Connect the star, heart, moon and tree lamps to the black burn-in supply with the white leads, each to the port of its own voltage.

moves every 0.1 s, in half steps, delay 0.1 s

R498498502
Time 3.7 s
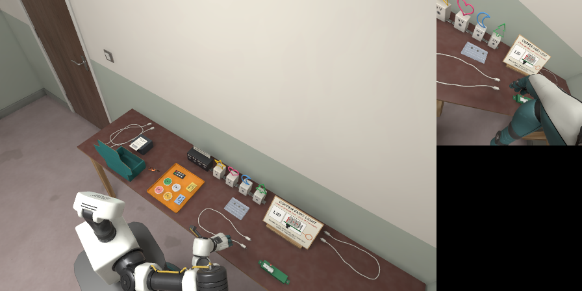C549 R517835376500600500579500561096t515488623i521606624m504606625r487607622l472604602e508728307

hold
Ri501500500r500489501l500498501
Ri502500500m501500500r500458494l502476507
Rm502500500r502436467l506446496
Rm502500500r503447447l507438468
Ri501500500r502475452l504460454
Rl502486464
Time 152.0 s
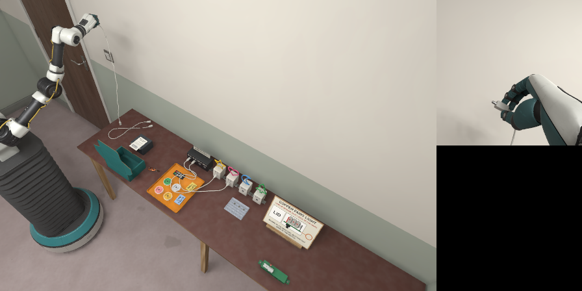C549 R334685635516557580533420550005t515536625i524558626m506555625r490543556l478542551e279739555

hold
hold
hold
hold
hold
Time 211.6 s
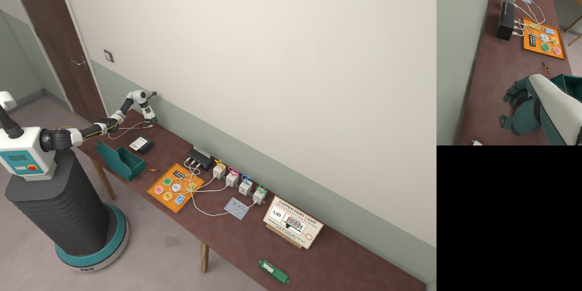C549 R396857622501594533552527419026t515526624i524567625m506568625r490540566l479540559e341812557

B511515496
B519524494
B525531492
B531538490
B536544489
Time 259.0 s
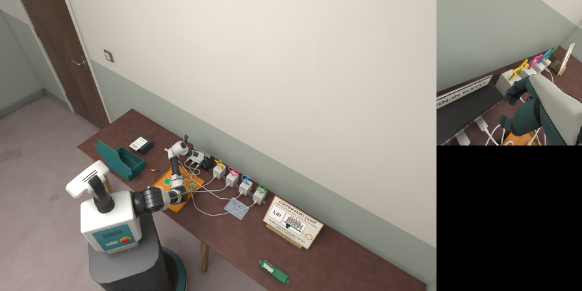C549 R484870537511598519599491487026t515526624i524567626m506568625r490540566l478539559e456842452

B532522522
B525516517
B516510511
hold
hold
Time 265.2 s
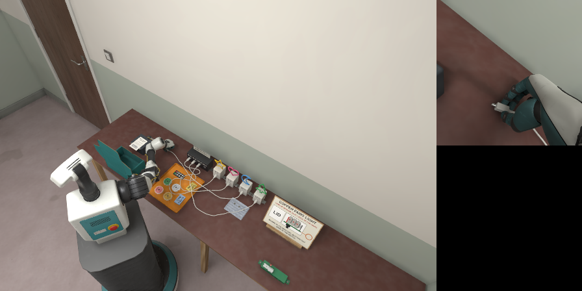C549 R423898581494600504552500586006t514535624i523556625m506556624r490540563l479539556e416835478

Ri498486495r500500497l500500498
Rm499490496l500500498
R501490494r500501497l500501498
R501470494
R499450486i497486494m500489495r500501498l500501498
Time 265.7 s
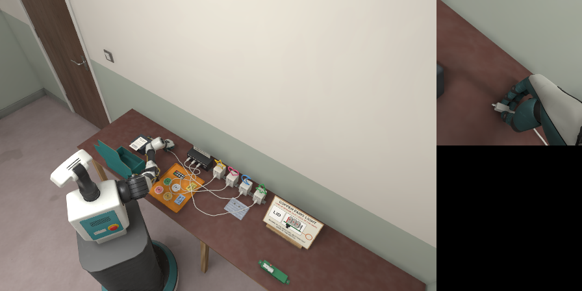C549 R423898581494600504552500586006t514535624i524556626m506556624r490540560l479540554e417836478

R499444472500504500500
R501446450502514504500
R503448428503526508500t504525490r500501499l500501499
R511450411503536508500
R523448398505540509500
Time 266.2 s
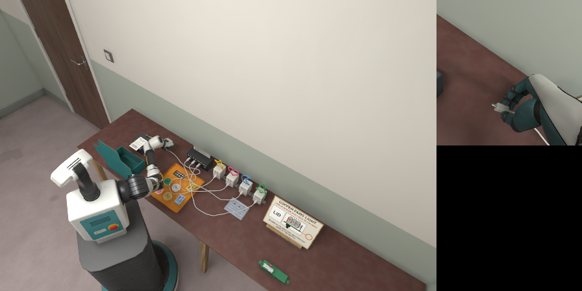C549 R423885571491599506560501580006t514535624i525555626m506556625r490541557l478541551e423844468

R534444389509544507500r499501499
R548442388512546505500
R560442392516544504500
R571442397518544498500
R579446402521544494500
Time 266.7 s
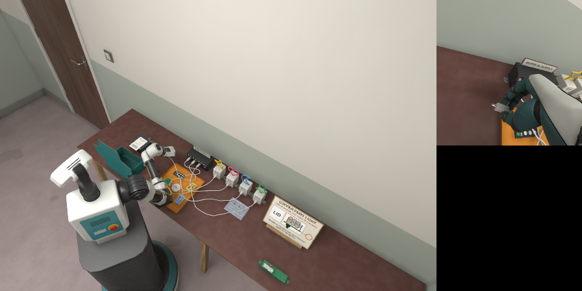C549 R434870543490597521587498550006t514535624i525555626m506556625r490542556l478542551e440851447

R584450410525542491500
R589464421526542487500
R593492437523542488500
R593526455515542495500
R591562471501546506500
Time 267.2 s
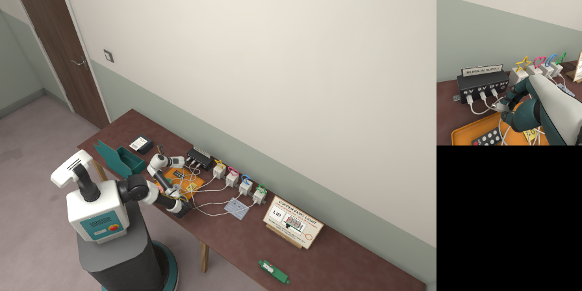C549 R459861521510590542598484510006t514535624i525555626m506556625r490542556l478542551e468841431

R582582484492548517500
R566580501491548527500
R553572512492548535500
R540558518494546540500
R528544517496542538500
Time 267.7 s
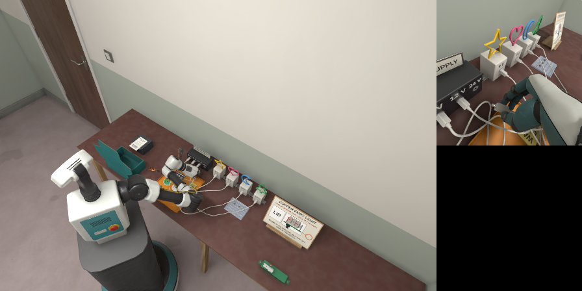C549 R480881518510594534594502467006t514535624i525555626m506556625r490542556l478542551e481828436

R517530512499532530500
R507518507500522520500
R502506502499510510500
hold
hold
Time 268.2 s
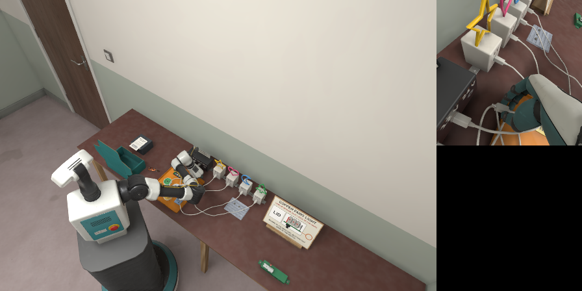C549 R485890521495595531579523443006t514535624i525555626m506556625r490542556l478542551e484822443

hold
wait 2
R498498500
hold
hold
R503486510494506503500
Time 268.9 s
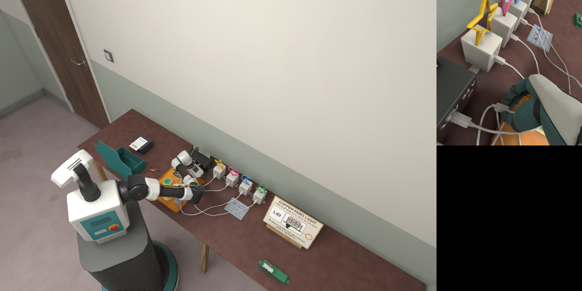C549 R485890521495595531579523443006t514535624i525555626m506556625r490542556l478542551e484822443

R510474521487512509500
R517466528481516512500
R521464530478518514500
R517476530483516512500
R514492524487512509500
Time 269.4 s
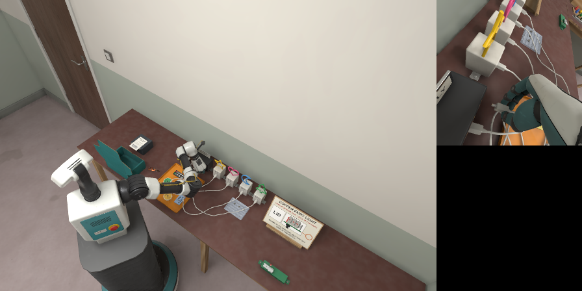C549 R489883527489598518569521431006t514535624i525555626m506556625r490542556l478542551e478823453

R507512513493506505500
R502524504
R498526498500500498500
R498524498
R500512498
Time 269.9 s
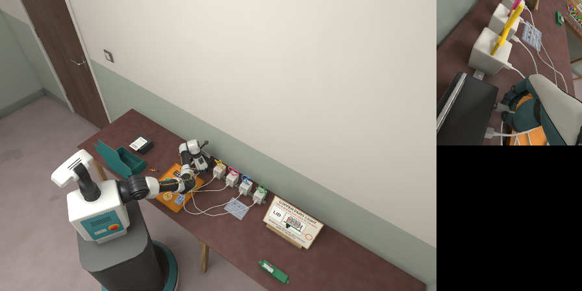C549 R490889529486598514565519427006t514535624i525555626m506556625r490542556l478542551e469828461

R498502498
hold
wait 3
R500494498
hold
hold
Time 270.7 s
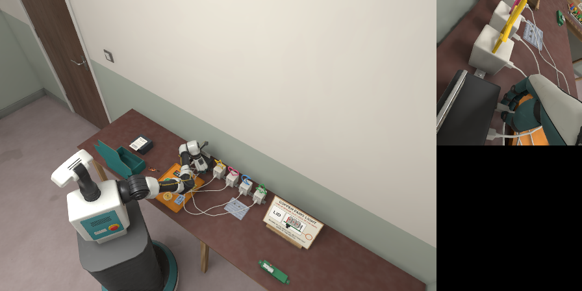C549 R490890530487598514566519427006t514535624i525555626m506556625r490542556l478542551e467829461

hold
R498496500
R500494502
R502494504
R504496504
R504498504
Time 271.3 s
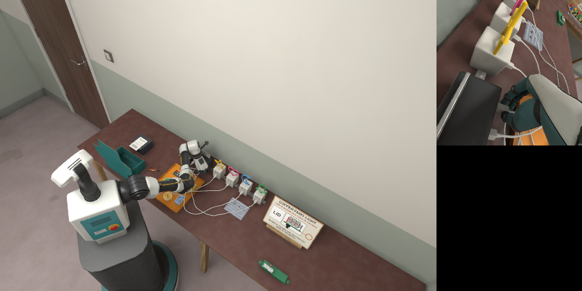C549 R491890530487598514565519427006t514535624i525555626m506556625r490542556l478542551e467829462

R502496504
R500496502
hold
hold
R501494506
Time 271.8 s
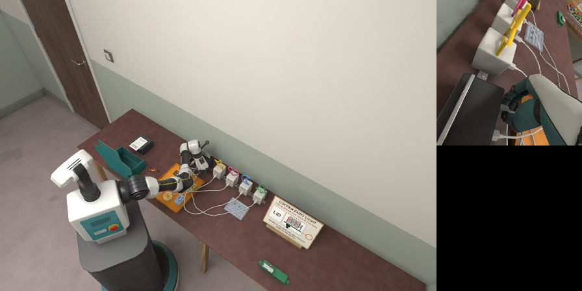C549 R491890531486598514565519427006t514535624i525555626m506556625r490542556l478542551e465829464

R503494510
R505494511
R505494513
R507492515
R507492515
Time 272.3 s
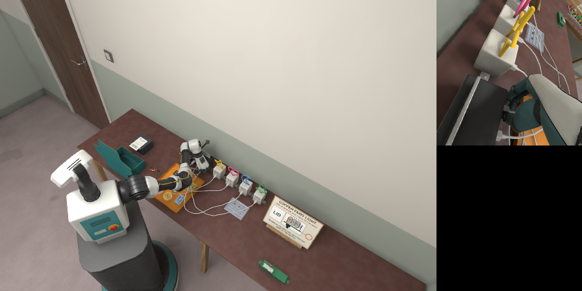C549 R492890533486598513565519427006t514535624i525556626m506556625r490542556l478542551e463829466

hold
hold
R501492506
R498494502
R496494498
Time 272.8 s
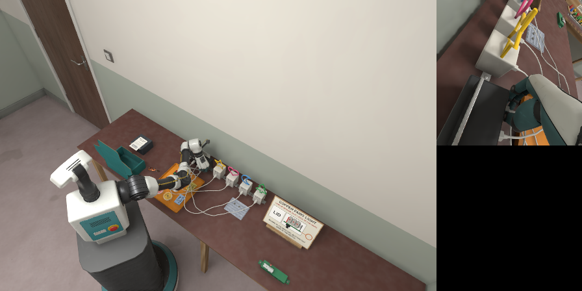C549 R493890533486598513565519427005t513536624i525556626m506556625r490542556l478542551e462829467

R495494493
R495494493
hold
hold
Rt503522491i496488495m499490495r500501500l500500501
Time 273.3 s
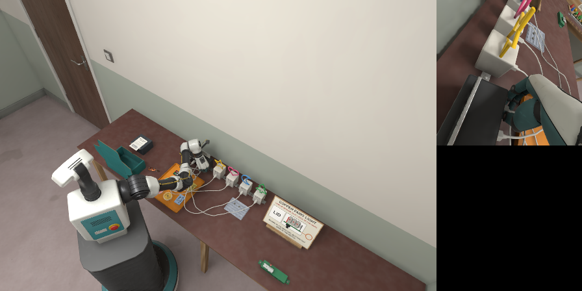C549 R492890533487598514566519427006t515535624i525556626m506556625r490542556l478542551e465829465

Rt502510496i498497498m500499498r500499504
Rt501496500i500507500m500508500r500498508l501498505
Rt500491501i501511500m500511501r500499506l501497507
Rt500490501i500511500m500511501r500499503l501498506
Ri499507500m500506501r500500502l500499504
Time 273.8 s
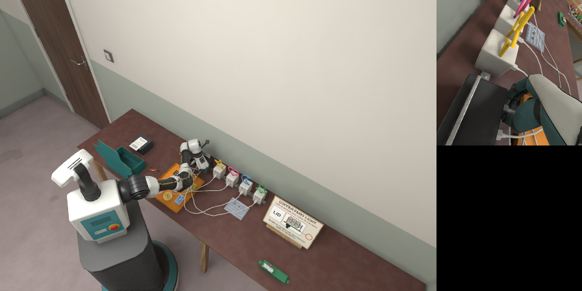C549 R492890532487598514566519427014t515533624i524562626m506562625r490541562l478540555e465829465

R498498498t500497500i499502500m500502500r500500502
Rm500499500
R498486496t500501500i500499500r500500502l501500501
R497468488
R496458483502496498500
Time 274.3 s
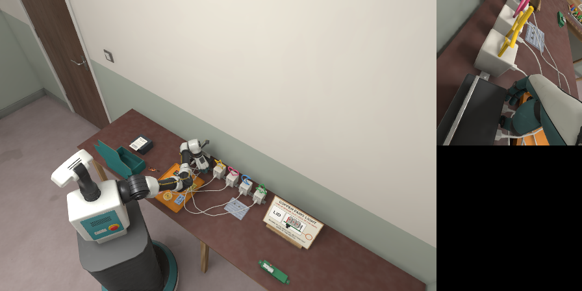C549 R492889532487598514566519427027t515526624i524568626m506567625r490541565l478539559e465829464

R495460487503490494500
R493468493505480488500
R490478499508464479500
R488480499509452471500
R484478494507450469500
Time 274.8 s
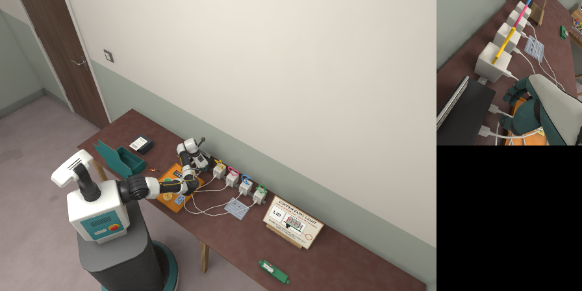C549 R491881530494598517578515440026t515526625i524567626m506567625r490541566l479539560e474826456

R479472488504452466500
R476466483502452462500
R472460477502454460500
R471454473504456458500
R469450469504458458500
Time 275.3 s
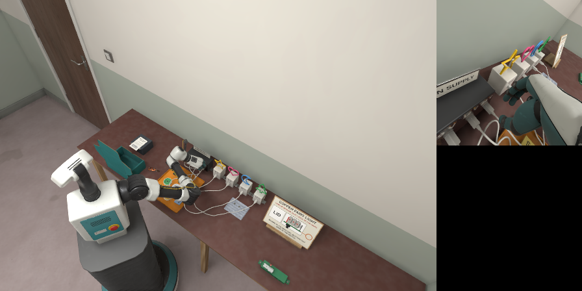C549 R487873527518596523597486482026t515526625i524567626m506567625r490541566l479539560e478829443

R468446464503462456500
R469452469502470460500
R476464475503478472500
R485478486502486482500
R494490495
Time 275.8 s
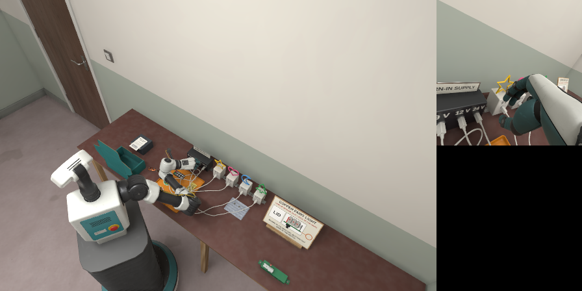C549 R480861519540585535588454510026t515526625i524567626m506567625r490541566l479539560e479832430

hold
hold
hold
hold
hold
R496500504
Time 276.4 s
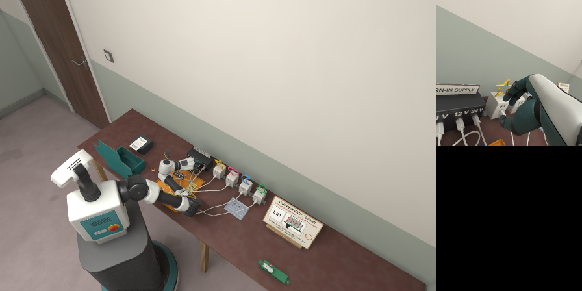C549 R480859518543582537585450513026t515526625i524567626m506567625r490541566l479539560e479832429

hold
hold
hold
hold
hold
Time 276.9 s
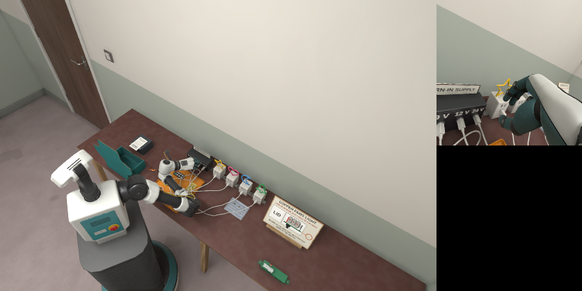C549 R480859519543582537585450513026t515526625i524567626m506567625r490541566l479539560e478833429

hold
hold
hold
hold
hold
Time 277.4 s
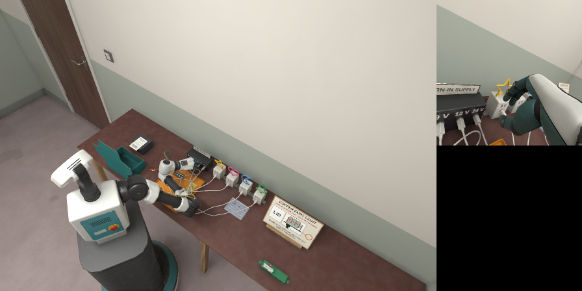C549 R480859519543582537585450513026t515526625i524567626m506567625r490541566l479539560e478833429

done
